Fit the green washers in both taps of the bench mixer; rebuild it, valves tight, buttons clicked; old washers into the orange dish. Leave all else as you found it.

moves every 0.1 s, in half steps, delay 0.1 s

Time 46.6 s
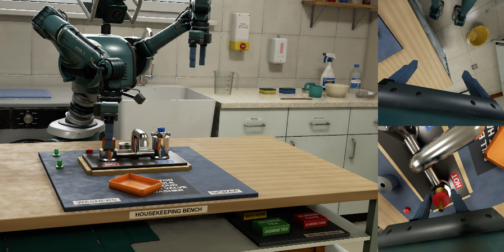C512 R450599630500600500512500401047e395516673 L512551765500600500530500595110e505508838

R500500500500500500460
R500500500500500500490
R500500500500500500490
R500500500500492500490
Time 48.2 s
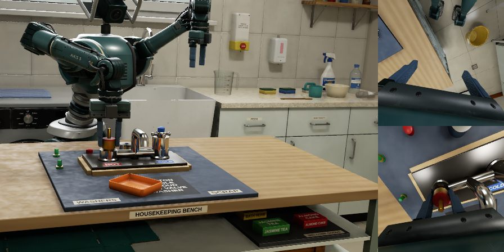C512 R450599630500600500589500545037e387530669 L512551765500600500530500595110e505508838

R501500502500392500500
R501498502500392500500
R501498502500392500500e497514497
R501498502500392500500
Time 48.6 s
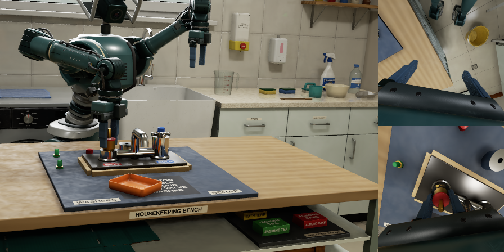C512 R450599630500600500529500596037e386534668 L512551765500600500530500595110e505508838

R501498502500392500500
R503498503502390499500e500508497
R503498503502390499500
R503498503502392499500
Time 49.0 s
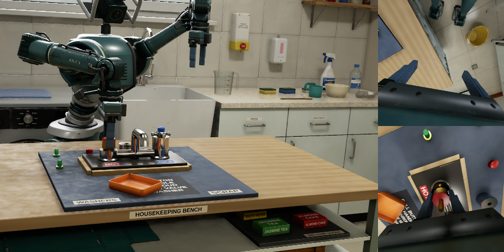C512 R450598629500600500450500587037e385536668 L512551765500600500530500595110e505508838

R503498503503392500500
R501498504501392502500
R501496504501392502500
R501496504503392500500e500502500
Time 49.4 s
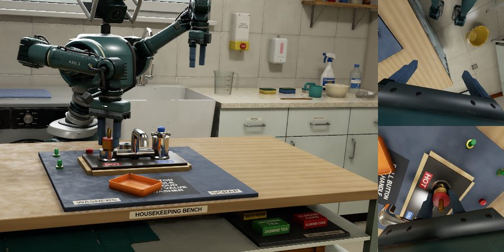C512 R450598629500600499403500524037e385539667 L512551764500600500530500595110e505508838

R501496504503392500500
R501496504500404500500
R500498503500444500500
hold
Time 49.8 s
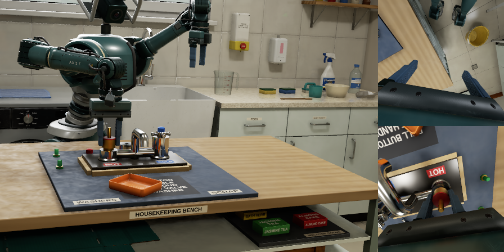C512 R450598629500600499411500454037e385540667 L512551765500600500530500595110e505508838

hold
R500482503502528499500
R501466504502560499500
R498454507500586500500
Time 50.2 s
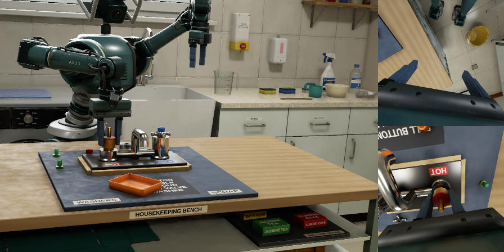C512 R450596630500600500407500464037e385539667 L512551765500600500530500595110e505508838

R495454512501600502500
R490468522501608502500e485458516
R486486536500610500500e479450521
R479502547498610501500e471448528
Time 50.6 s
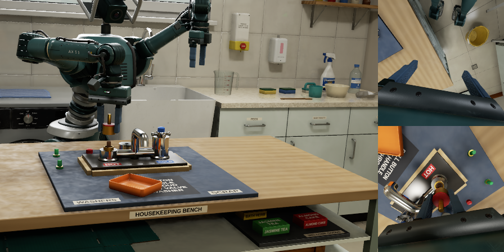C512 R449588633500600500407500537037e382530670 L512551765500600500530500595110e505508838

R477514554500610500500e471450530
R477518556500610500500e475448532
R474518556501610502500e480450533
R477522554501612502500e488454532
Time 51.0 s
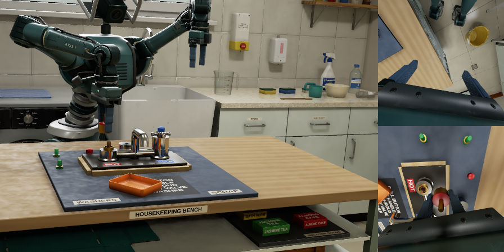C512 R444591645500600500464500593037e376519677 L512551765500600500530500595110e505508838

R481526548500612500500e495458528
R486532539500610500500e503462521
R486538530500610500500e513468515
R490546522500610500500e522474507
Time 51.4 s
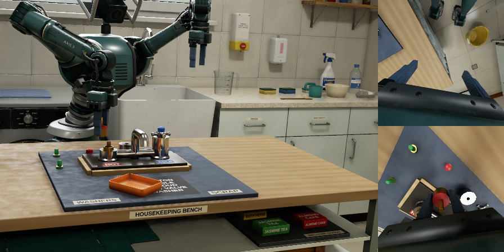C512 R440598655500600500544500590037e377511682 L512551765500600500530500595110e505508838

R493548514500604500500e528482499
R497548505500580500500
R500544503500550500500
R500536500499524498500
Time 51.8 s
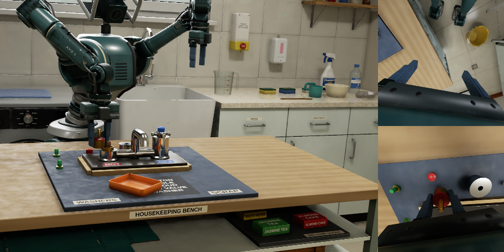C512 R439608657500600500590500543037e383509680 L512551765500600500530500595110e505508838

R500528500
R500514500
hold
hold
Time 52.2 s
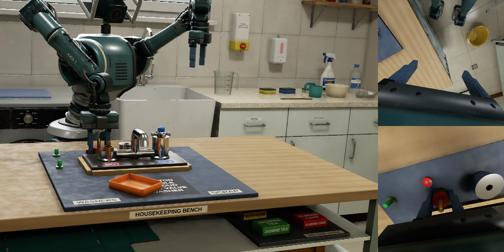C512 R439613658501600500593500537037e384511679 L512551765500600500530500595110e505508838

R500502500500500500512
hold
hold
hold
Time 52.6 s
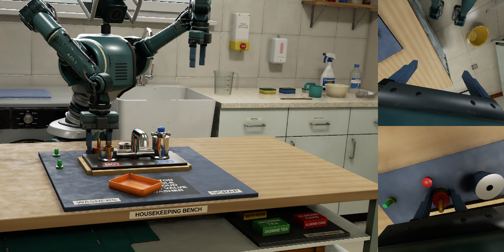C512 R439613658500600500593500537049e384511679 L512551765500600500530500595110e505508838

R500486500
R500464500
R500440500
R500426500
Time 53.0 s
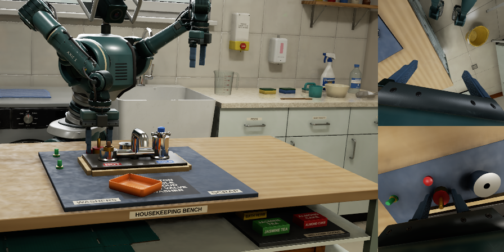C512 R439608657500600500593500537049e381508682 L512551765500600500530500595110e505508838

R507424486
R516430463e502492506
R526446438e520506486
R535468420e534524466
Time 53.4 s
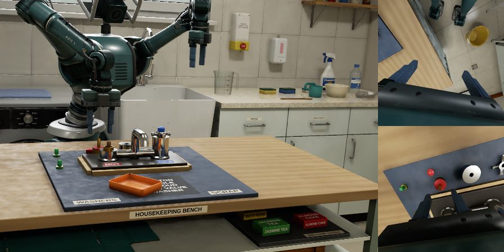C512 R441592652500600500593500537049e381506684 L512551765500600500530500595110e505508838

R538488412e543536455
R537498408e550542454
R530516427e544540462
R517538459e529534472
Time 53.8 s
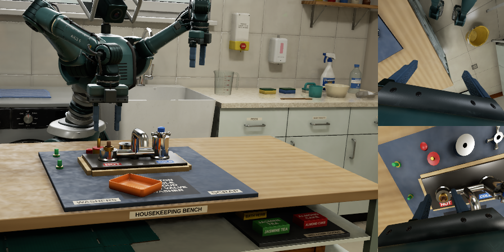C512 R449590633500600500593500537049e391514675 L512551765500600500530500595110e505508838

R507546481e514526483
R502538493e505516490
R500524500
R500510503500498500500
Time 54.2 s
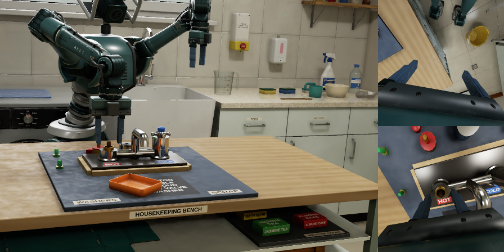C512 R450598629500600500593500537049e393518672 L512551765500600500530500595110e505508838

hold
hold
R500500500500500500460
R500500500500500500460
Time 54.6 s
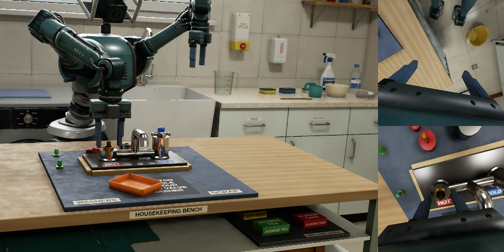C512 R450599630500600500593500538049e393519672 L512551765500600500530500595110e505508838

R500500500500500500460
R500500500500500500462
hold
hold
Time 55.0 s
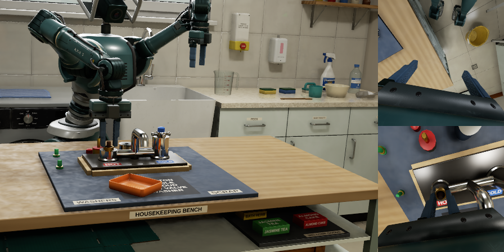C512 R450599630500600500593500538015e393519672 L512551765500600500530500595110e505508838

hold
hold
R500496500
R500482500
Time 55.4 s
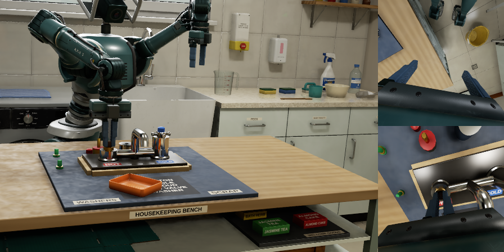C512 R450599630500600500593500538010e393519672 L512551765500600500530500595110e505508838

R500468497497498500500
R505456490493490498500
R510456481490480498500
R519470457487474498500
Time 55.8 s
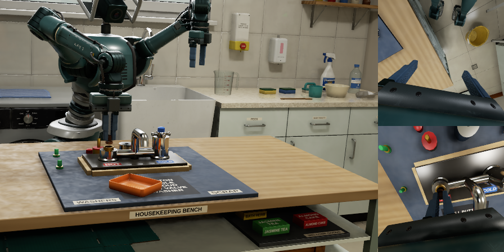C512 R451591628501600497591500542010e392516673 L512551765500600500530500595110e505508838

R529488436486470496500e528516487
R537504421483470496500e544524481
R541510415482470497500e553528481
R541510415482468497500e559528483
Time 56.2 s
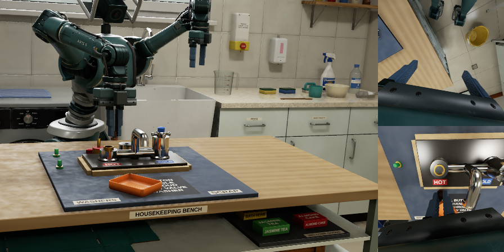C512 R457589614505599487579504561010e401521670 L512551765500600500530500595110e505508838

R541510415482468500500
R543510415482470500500
R542514420482470500500
R534526432480472501500
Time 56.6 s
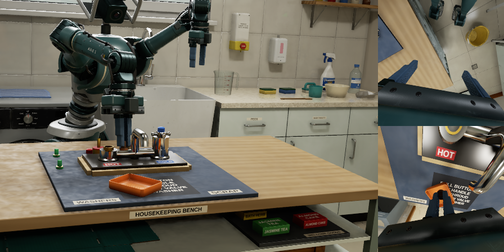C512 R466592596510597477564512576010e417529667 L512551765500600500530500595110e505508838

R525540449480474501500
R513544473486480502500
R505540490492488499500
R502524499
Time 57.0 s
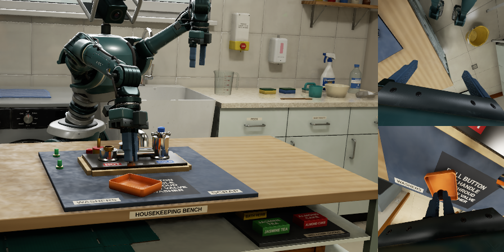C512 R470600587513594468550522584010e421535666 L512551765500600500530500595110e505508838

hold
hold
hold
R494512502501500502500
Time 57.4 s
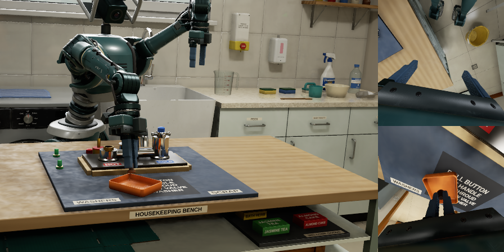C512 R470602587514593467549522584010e421535666 L512551765500600500530500595110e505508838

R488522505503500503500
R490526503
R496524501
R497524500
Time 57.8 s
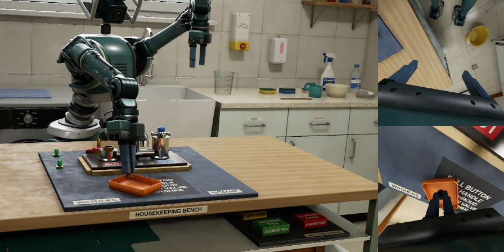C512 R468607588513594468549522584010e420537665 L512551765500600500530500595110e505508838

R499522498
R500512500
hold
hold
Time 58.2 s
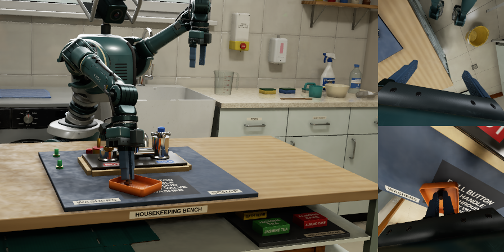C512 R468610588513594468549522584010e420538665 L512551765500600500530500595110e505508838

hold
R500500500500500500512
hold
hold
hold
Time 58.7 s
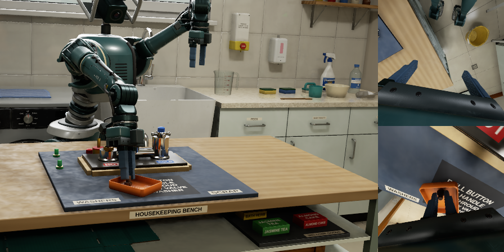C512 R468610588513594468549522584022e420538665 L512551765500600500530500595110e505508838

R500496500
R500474500
R497450503503502500500
R481438511509512498500
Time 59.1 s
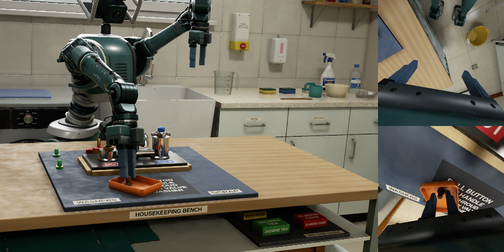C512 R468606588513594468549522584022e419536665 L512551765500600500530500595110e505508838

R461440523514524498500
R441462535516526497500
R427486541514526498500
R423500545514524498500
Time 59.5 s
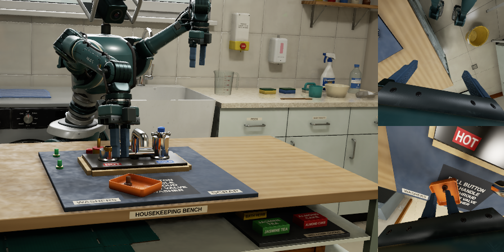C512 R459596593510596475562513577022e405530666 L512551765500600500530500595110e505508838

R427500544514522501500e423488511
R430500544514522501500e440470519
R423498548513524502500e441462524
R414500550514526501500e438464529
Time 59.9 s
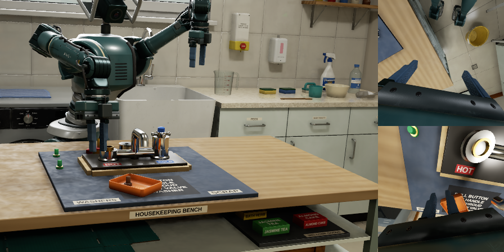C512 R443596603507598484574506567022e390526669 L512551765500600500530500595110e505508838

R408500552515530503500e439466534
R405500555515530503500e446460538
R417514550517530504500
R434534540515530505500
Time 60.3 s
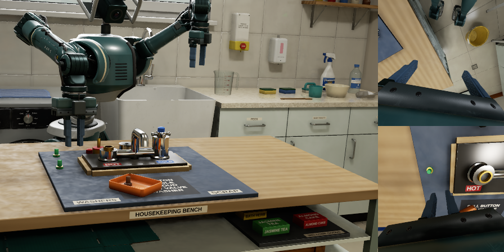C512 R425596614503600493586501550022e378519677 L512551765500600500530500595110e505508838

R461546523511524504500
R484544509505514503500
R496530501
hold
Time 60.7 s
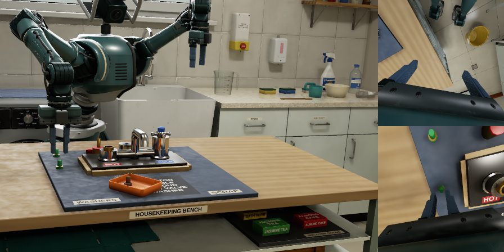C512 R418605619500600500593500537022e378520676 L512551765500600500530500595110e505508838

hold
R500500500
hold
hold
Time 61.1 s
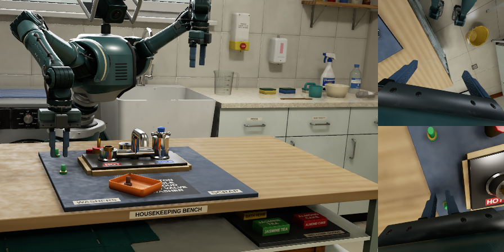C512 R418606619500600499593500537022e378520676 L512551765500600500530500595110e505508838

R507482489502500499509
R513468475
R520476465500500500500
R521496463
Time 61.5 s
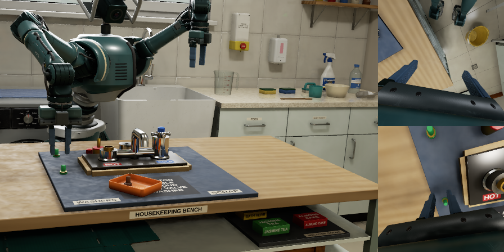C512 R419602615500600500593500537031e380523674 L512551765500600500530500595110e505508838

R512518477
R503528492
R500520500
hold
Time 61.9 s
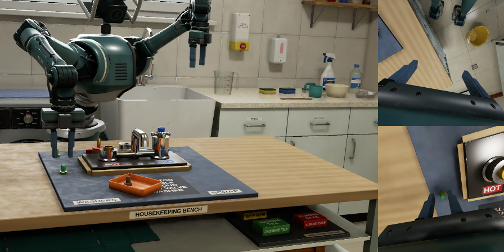C512 R422605611500600500593500537031e382527671 L512551765500600500530500595110e505508838

hold
hold
hold
R508492485
R513490473
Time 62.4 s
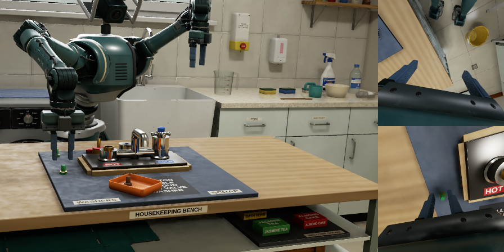C512 R422605610500600500593500537031e383528671 L512551765500600500530500595110e505508838

R507512478
R504532489
R502534496
R500526500
